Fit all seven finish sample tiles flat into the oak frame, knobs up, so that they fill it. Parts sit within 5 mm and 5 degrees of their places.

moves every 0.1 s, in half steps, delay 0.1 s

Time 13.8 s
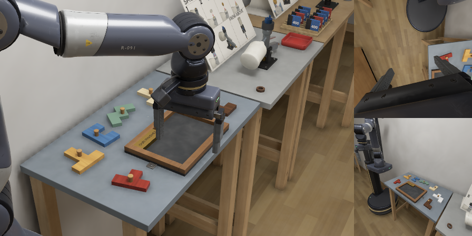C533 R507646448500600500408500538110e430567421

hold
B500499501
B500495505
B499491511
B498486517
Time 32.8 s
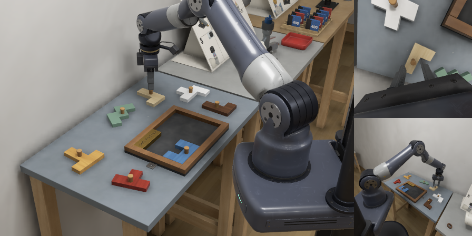C533 R481713623500600500509500400041e523611564

R500524497
R501512499
R501502499
hold
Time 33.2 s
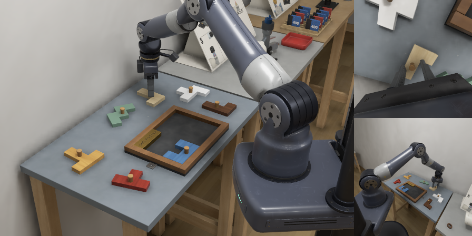C533 R481717623500600500509500400041e522613565

R501498499500500500460
hold
hold
hold
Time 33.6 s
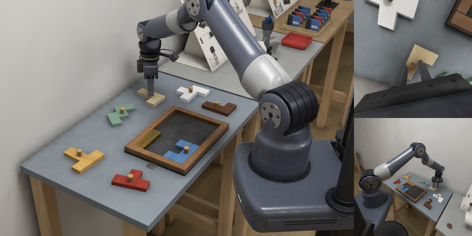C533 R481717623500600500509500400018e522613565

hold
hold
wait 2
R501482499
R501462496
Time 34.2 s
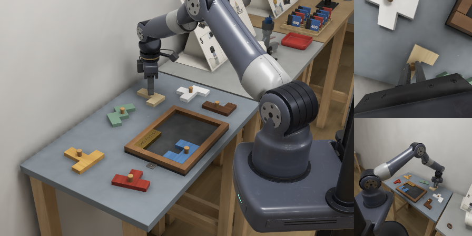C533 R481716623500600500509500400015e523612565

R510448484500508500500
R519442469500520500500
R532446450500532500500
R541456434500540500500
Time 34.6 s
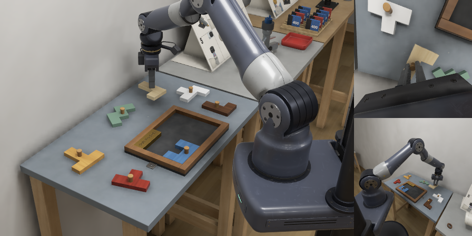C533 R484706618500600500498500400015e527601558

R548474424500548500500
R554486418500552500500
R555494417499552499500
R552496417499554499500
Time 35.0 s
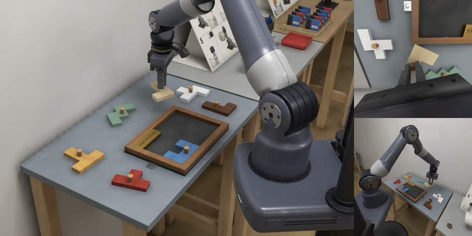C533 R494701602499600501463501407015e534587548

R554498415500554500500
R554498415500552500500
R554498415499554501500
R554498415497554500500
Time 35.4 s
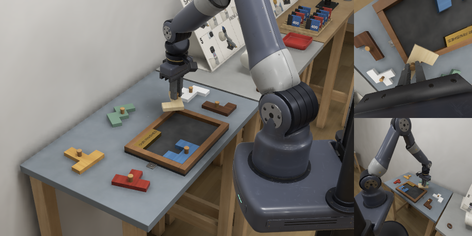C533 R507701581499600501425500434015e541578537

R552498417499552499500
R551500418500552500500
R548502424499550501500
R543504433497544500500
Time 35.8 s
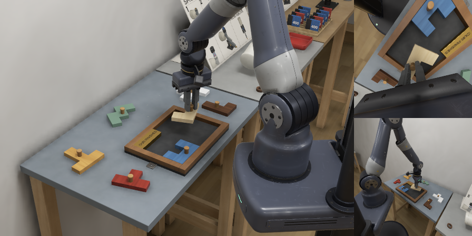C533 R517701565500600501407500464015e548572527

R532512450499532499500
R522520466500522500500
R511530483500512500500
R503534494
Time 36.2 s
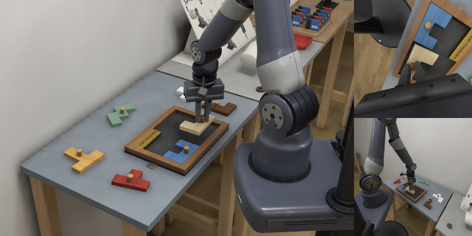C533 R524706555500600501401500486015e547571526

R500528500
R500520500
R500510500
hold
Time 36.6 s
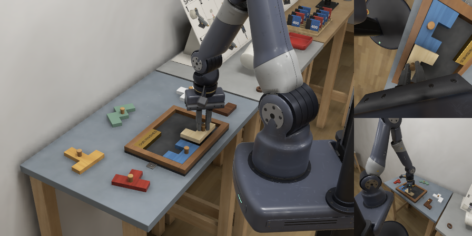C533 R523710555500600501401500486015e544574530

hold
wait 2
R501500501
hold
hold
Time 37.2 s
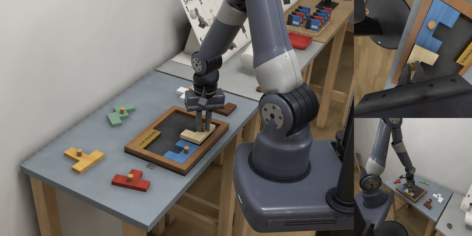C533 R523711555500600501401500486015e544574530

hold
R500500503
R501502504
hold
R500504500
R500508500
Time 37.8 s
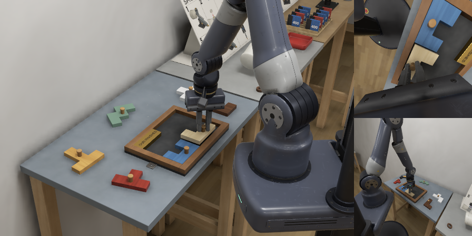C533 R524711556500600501401500486015e544574531

R500510500
R501508499
R500508497
R501508496
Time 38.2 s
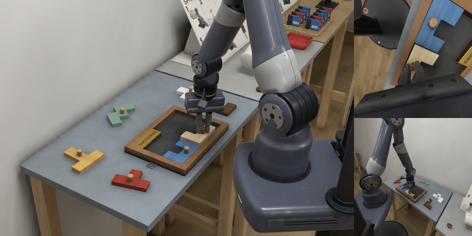C533 R524713556500600501401500486015e542575533

R501508496
R503508497
R501506499
hold
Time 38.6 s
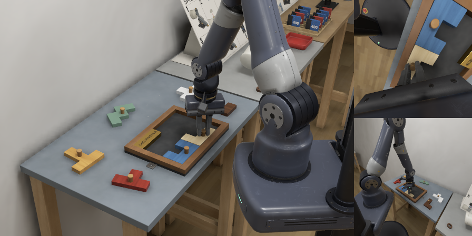C533 R524715555500600501401500486015e541576534

hold
R500502500500500500516
hold
hold
hold
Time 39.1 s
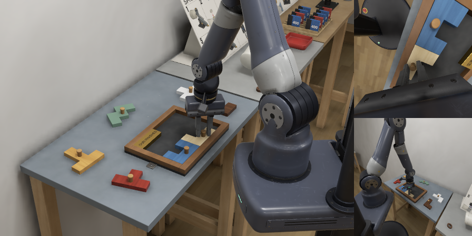C533 R524715555500600501401500486030e541577534

R500488500
R500468500
R494458492500502500510
R483460481500508500500
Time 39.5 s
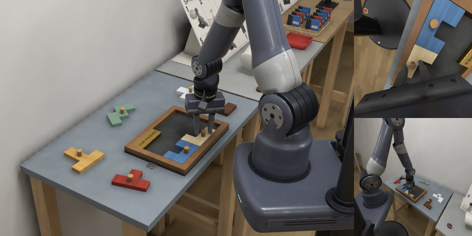C533 R524711555500600501401500486031e544573529

R464468465500514500500
R448478450500520500500
R437488439500524500500
R429496432499526501500
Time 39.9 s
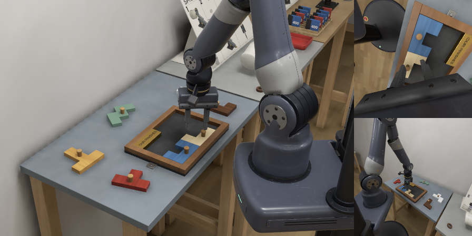C533 R515705546500600501400500498041e543571520

R428500431499528501500
R425500428499530501500
R425500428499528501500
R426502426497528500500
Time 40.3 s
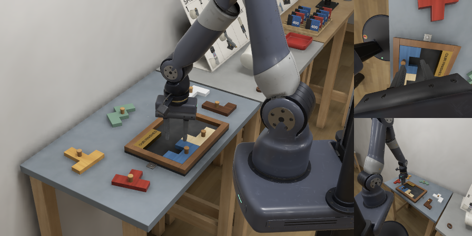C533 R498704531500600502402500519041e535573513

R425502428497530500500
R425500428499530501500
R428504431499528501500
R435512438499524501500
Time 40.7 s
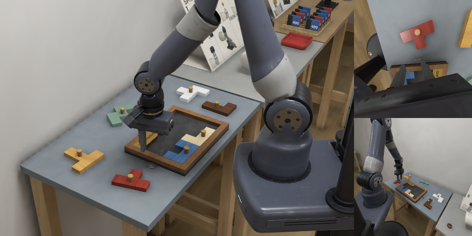C533 R482705515501600501408500540041e526576506

R447522449499520501500
R463530464499514501500
R478526479499510501500
R493512493
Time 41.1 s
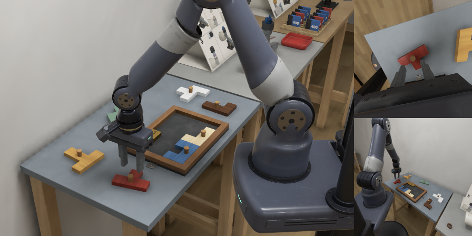C533 R472710505501600501415500552041e517581502

hold
R501500501
hold
R501508501
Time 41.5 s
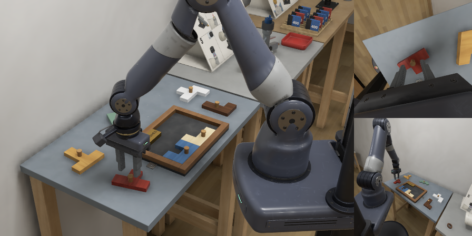C533 R471711505500600500415500553041e517582502

R503522503
R503530503
R501528501
R503518500
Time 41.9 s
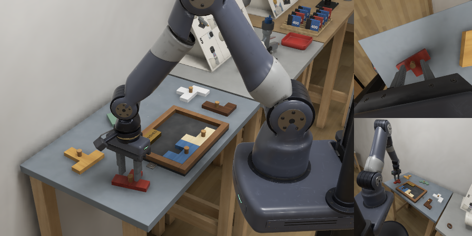C533 R471716505500600500415500553041e513585502

R501506501
hold
R501500501
R503500500500500500460
hold
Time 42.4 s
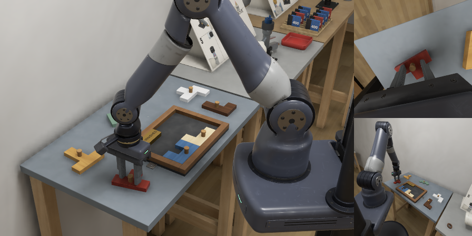C533 R471718505500600500415500553041e512585503

hold
hold
hold
hold
hold
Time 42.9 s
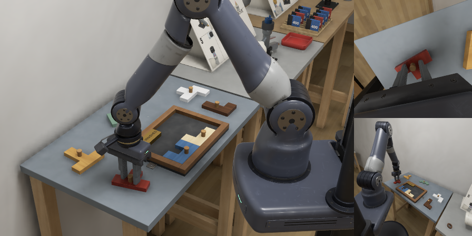C533 R471717505500600500415500553023e512585503

hold
hold
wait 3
R500482500
R501464504500496500500
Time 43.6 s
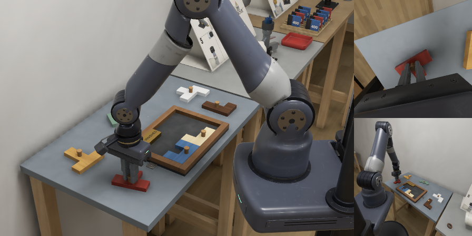C533 R471717505500600500415500553014e513584502

R512450514500484500500
R522444526500468500500
R535446545500448500500
R546456558500432500500
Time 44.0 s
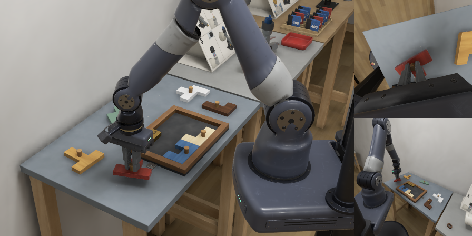C533 R474706509500600500407500537014e524577505

R552472570500420500500
R557486574501414499500
R560494577501410499500
R558498575500410500500
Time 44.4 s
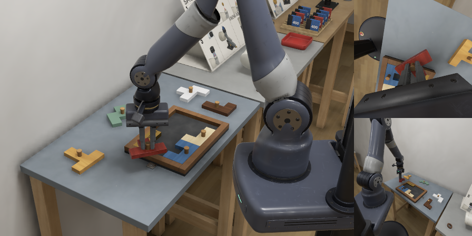C533 R486701524500600500403500477014e534573512

R558500575500410500500
R558500575503410500500
R560500577503410500500
R560500577501410499500
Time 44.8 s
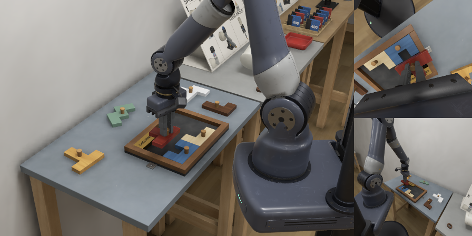C533 R499701541499600500439499420014e540572518

R558500578501410499500
R557500577503410500500
R558500575503408500500
R557500574501412499500
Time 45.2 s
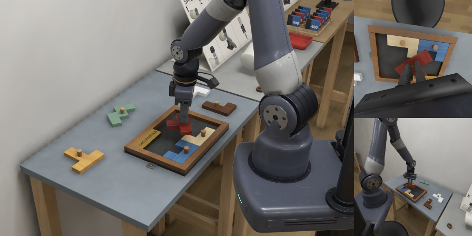C533 R512701557499600500503500400014e546572526

R554502571501416499500
R548506563503426500500
R536514549503444500500
R525522532501462499500
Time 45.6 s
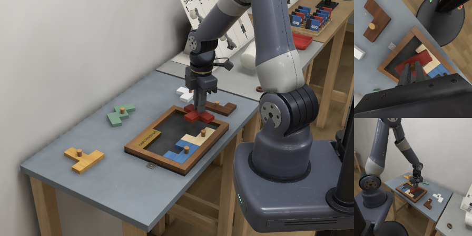C533 R523702571499600500558500419014e549573533

R510530515501480499500
R503534506
R500528500
R500520500
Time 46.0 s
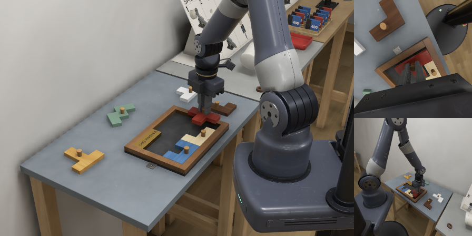C533 R525709575500600500568500427014e546577539

R500510500
hold
hold
R500500497
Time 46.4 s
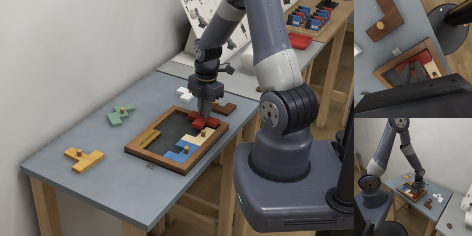C533 R525711575500600500568500427014e546578540

hold
R501502499
R501504499
R501506499
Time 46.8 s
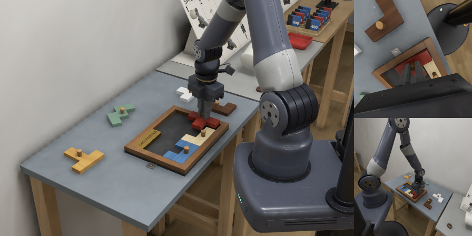C533 R525711574500600500568501427014e545578541

R501508499
R501510499
R501510499
R501508499
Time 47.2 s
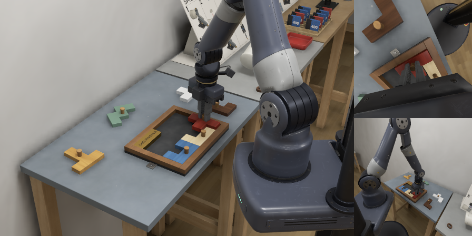C533 R526713574500600500568500427014e545579542

R501508499
R501506499
R501504499
R500502500
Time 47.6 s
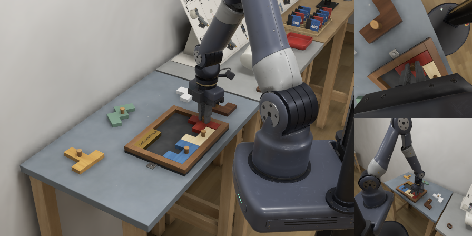C533 R526715574500600500568500427014e544580543

hold
R500500500
hold
R501500499500500500516
hold
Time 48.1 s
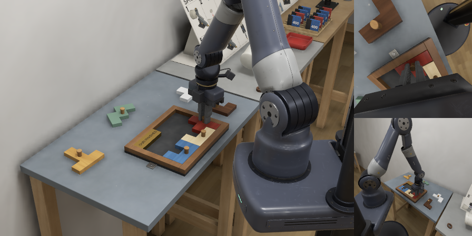C533 R526715574500600500568500427018e544580543

R500500500
hold
R500496500
R501480499
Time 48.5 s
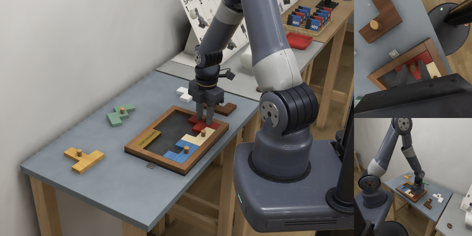C533 R526714574500600500568500427030e544580543

R500462503500500500510
R496456518500498500500
R494462538
R490474562500496500500
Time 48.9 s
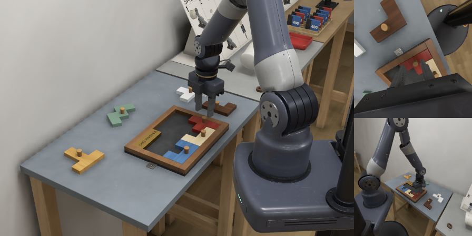C533 R525707578500600500569500427040e547577539

R483482584500494500500
R482492597500492500500
R481498604500492500500
R482500608501494499500
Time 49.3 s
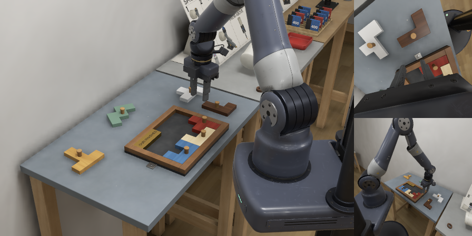C533 R521704599500600500573500431040e546583549

R481502606501494499500
R482508597501492501500
R485516585501494501500
R490524562501496501500
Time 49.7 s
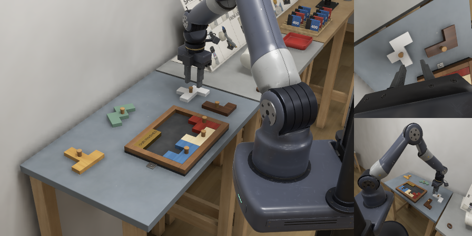C533 R518706621500600500576500435040e543594561

R492530540
R496520521501498499500
hold
hold
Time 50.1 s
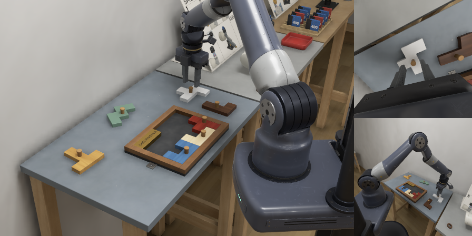C533 R517710627500600500577499436040e542599566

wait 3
R500498497
hold
R500498497
hold
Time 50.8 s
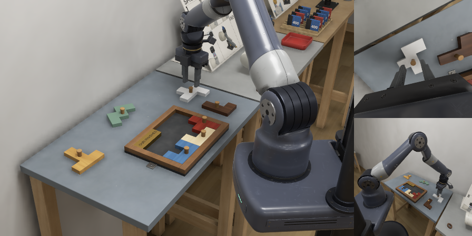C533 R517710626500600500577500436040e542599566

hold
R500514497
R500530497
R501532499
R501524499
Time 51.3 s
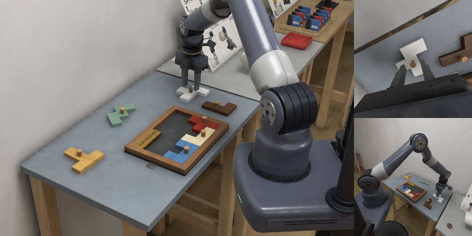C533 R517715626500600500577499436040e541601567

R501512499
hold
hold
R500498497500500500460
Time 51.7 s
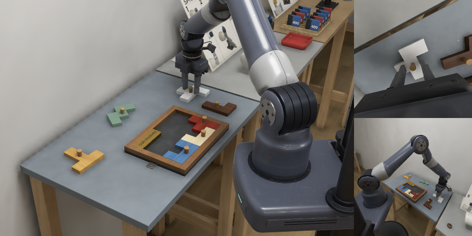C533 R517717626500600500577500436040e541602568

hold
hold
hold
hold
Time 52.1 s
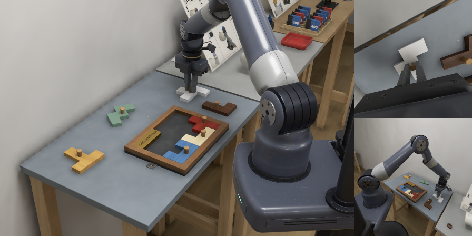C533 R517717626500600500577500436015e541602568

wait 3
R501482499
R500464497501502501500
R497450483501516501500
R494444466500536500500
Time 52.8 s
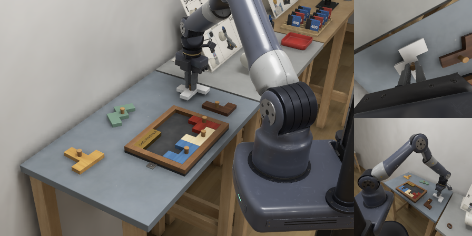C533 R517712626500600500575500434015e542598565

R486446445500558500500
R483454428500576500500
R480470417500588500500
R480486411497594500500
